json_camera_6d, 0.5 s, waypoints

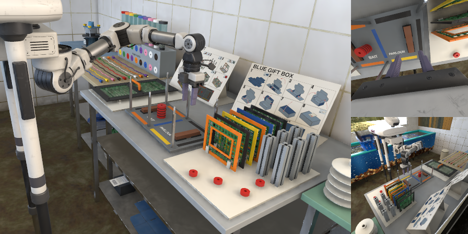R 53 -68 1203, -6 91 41, 55 37 -75, 45. Base. Camera 1405, 6 -91 -41
{"arm": {"position": [0.053, -0.068, 1.203], "rotation": [0.832, -0.177, 0.525, 0.551, 0.374, -0.746], "gripper": 0.045}, "base": [0.000, 0.000, 0.000]}

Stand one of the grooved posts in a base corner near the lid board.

{"arm": {"position": [0.070, -0.062, 1.175], "rotation": [0.832, -0.179, 0.525, 0.551, 0.372, -0.747], "gripper": 0.045}, "base": [0.000, 0.000, 0.000]}
